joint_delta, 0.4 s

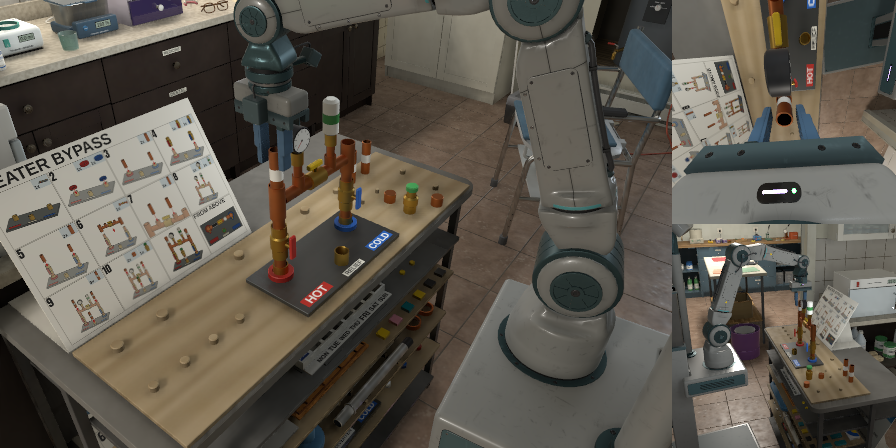R joints -7 15 2 92 -1 73 -74, 534 74 268, 0 -1 -100, -99 11 0, 34. Torso joints 430. Base. Camera 55 705 696, 41 -71 -58, -86 -51 2

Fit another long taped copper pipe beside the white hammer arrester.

R526492492418503589464500 B500500500
